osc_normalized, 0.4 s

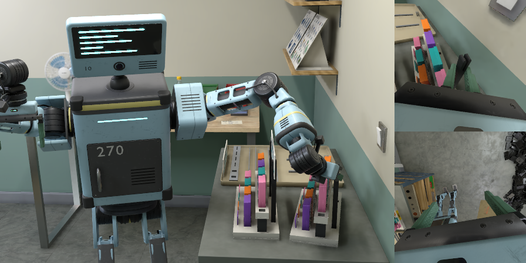R 380 -300 410, 0 -1 -100, 0 -100 1, 110. L 382 676 216, -45 73 -51, 85 53 1, 21. Base. Camera 1802 -26 833, -95 16 -28, 18 98 -3

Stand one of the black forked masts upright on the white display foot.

[0.000, 0.000, 0.000, 0.000, 0.000, 0.000, -1.00, 0.001, -0.002, -0.036, 0.004, -0.002, 0.002, 0.99, 0.000, 0.000, 0.000]
